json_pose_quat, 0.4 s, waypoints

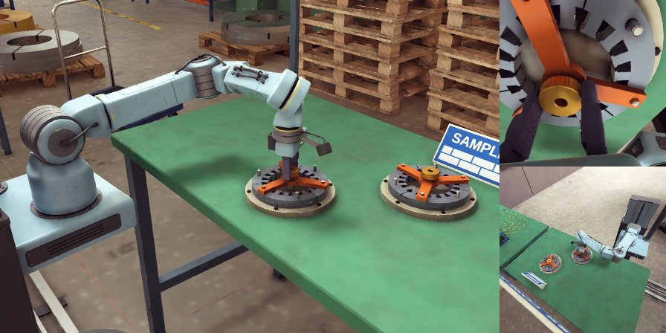R 433 -381 67, 1 0 -100, -91 -41 0, 39. Base. Camera -343 -1117 636, 59 66 -46, 74 -68 -2
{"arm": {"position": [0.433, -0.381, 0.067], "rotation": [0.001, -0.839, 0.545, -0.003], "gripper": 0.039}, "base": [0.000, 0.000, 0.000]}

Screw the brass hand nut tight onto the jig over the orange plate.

{"arm": {"position": [0.435, -0.363, 0.067], "rotation": [0.005, -0.515, 0.857, -0.003], "gripper": 0.028}}
